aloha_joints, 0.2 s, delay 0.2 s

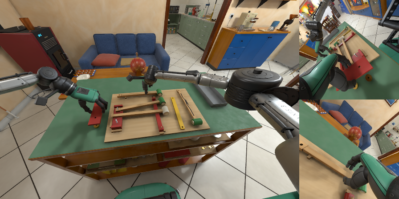R joints 92 26 -98 78 49 -58 67, 655 -66 59, 5 0 -100, 100 1 5, 30, tips 15 24 124, 24 70 126, 6 69 126, -10 40 66, -22 39 59. L joints 101 60 -105 94 127 -60 -70, 490 197 91, 0 -2 -100, 0 100 -2, 45, tips 16 -17 124, 23 -77 125, 6 -77 125, -10 -43 56, -22 -42 51. Torso joints 232. Base. Head -8 37. Camera 146 -12 485, 70 -11 -71, -14 -99 2
[1.770, 1.044, -1.829, 1.640, 2.221, -1.045, -1.214, 0.47, 0.016, -0.017, 0.124, 0.023, -0.077, 0.125, 0.006, -0.077, 0.125, -0.010, -0.043, 0.056, -0.022, -0.042, 0.051, 1.601, 0.446, -1.706, 1.360, 0.863, -1.010, 1.167, 0.31, 0.015, 0.024, 0.124, 0.024, 0.070, 0.126, 0.006, 0.069, 0.126, -0.010, 0.040, 0.066, -0.022, 0.039, 0.059, 0.232, 0.000, 0.000, 0.000, -0.142, 0.645]

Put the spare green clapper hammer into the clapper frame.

[1.769, 1.044, -1.829, 1.640, 2.220, -1.045, -1.214, 0.32, 0.015, -0.030, 0.122, 0.023, -0.071, 0.124, 0.006, -0.071, 0.124, -0.010, -0.043, 0.056, -0.021, -0.041, 0.051, 1.583, 0.434, -1.739, 1.335, 0.845, -0.970, 1.191, 0.32, 0.015, 0.024, 0.124, 0.024, 0.070, 0.126, 0.006, 0.069, 0.126, -0.010, 0.040, 0.066, -0.021, 0.039, 0.059, 0.232, 0.000, 0.000, 0.000, -0.143, 0.646]
